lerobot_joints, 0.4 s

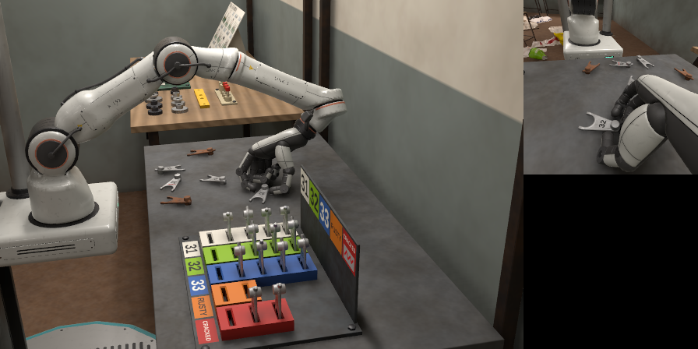R joints -2 53 63 -123 -140 99, 565 -14 -1, -26 -39 -89, -82 57 0, 20, tips 24 38 155, 24 96 156, 9 62 105, -14 58 92, -30 55 84. Torso joints 391. Base. Camera 291 -1461 665, 17 91 -38, 98 -20 -2
{"j1.pos": -2.0, "j2.pos": 52.6, "j3.pos": 63.2, "j4.pos": -122.7, "j5.pos": -139.7, "j6.pos": 99.4, "grip.pos": 15, "thumb_x.pos": 23.9, "thumb_y.pos": 37.8, "thumb_z.pos": 154.6, "index_x.pos": 23.9, "index_y.pos": 95.8, "index_z.pos": 156.0, "middle_x.pos": 9.1, "middle_y.pos": 62.1, "middle_z.pos": 104.8, "ring_x.pos": -13.9, "ring_y.pos": 57.8, "ring_z.pos": 92.1, "little_x.pos": -30.1, "little_y.pos": 55.4, "little_z.pos": 84.3, "t1.pos": 391.3, "forward.pos": 0.0, "left.pos": 0.0, "turn_left.pos": 0.0}

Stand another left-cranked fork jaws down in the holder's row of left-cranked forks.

{"j1.pos": -1.9, "j2.pos": 52.5, "j3.pos": 63.4, "j4.pos": -122.8, "j5.pos": -139.5, "j6.pos": 99.0, "grip.pos": 10, "thumb_x.pos": 24.9, "thumb_y.pos": 43.0, "thumb_z.pos": 153.2, "index_x.pos": 25.1, "index_y.pos": 90.4, "index_z.pos": 154.6, "middle_x.pos": 9.1, "middle_y.pos": 62.1, "middle_z.pos": 99.1, "ring_x.pos": -13.9, "ring_y.pos": 57.6, "ring_z.pos": 89.1, "little_x.pos": -29.6, "little_y.pos": 55.4, "little_z.pos": 80.5, "t1.pos": 391.3, "forward.pos": -0.1, "left.pos": -0.1, "turn_left.pos": 0.0}
